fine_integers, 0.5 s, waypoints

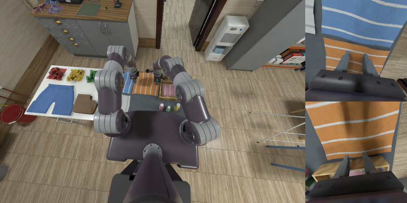R 520 14 880, 0 -1 -100, 100 1 0, 40. L 523 220 882, 0 1 -100, 100 0 0, 40. Base. Camera 0 7 1710, 36 3 -93, 9 -100 0
52044,1392,88030,22075,22306,-121,3990,52262,21976,88227,-22165,-22222,-79,3985,0,0,0

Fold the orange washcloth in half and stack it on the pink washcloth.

52232,1244,83408,22073,22306,-125,3990,52638,21960,83581,-22164,-22233,-65,3985,-8,1,0
